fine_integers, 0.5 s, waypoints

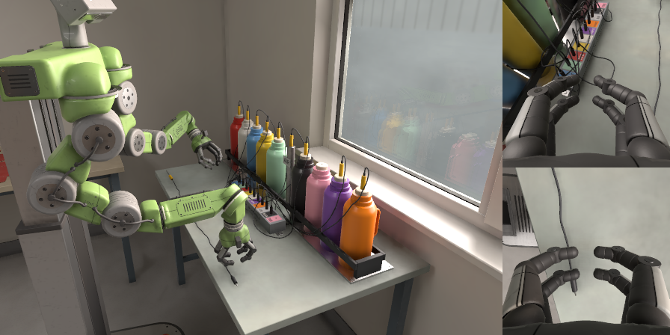R 416 -102 34, 5 18 -98, 99 9 7, 20, tips 19 -18 131, 18 18 131, -18 18 131, -18 -18 131. L 440 481 141, 44 -60 -67, -87 -48 -13, 20, tips 19 18 146, 18 -18 146, -18 -19 146, -18 19 147. Base. Camera 234 -1089 791, 22 89 -39, 97 -24 -1
41565,-10232,3417,-20506,-22557,-2554,1962,1871,-1773,13080,1842,1790,13062,-1842,1798,13073,-1842,-1788,13064,44032,48098,14069,22200,-13932,10811,1987,1853,1804,14616,1842,-1783,14639,-1842,-1874,14622,-1842,1862,14660,0,0,0

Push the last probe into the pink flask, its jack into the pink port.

39093,-14251,2900,-20163,-24067,13,1950,1872,-1818,12999,1842,1824,13009,-1842,1821,13020,-1842,-1779,13071,36167,55596,9380,23535,-16711,6666,1998,1854,1775,14642,1842,-1811,14648,-1842,-1902,14641,-1842,1824,14670,3,-6,-1
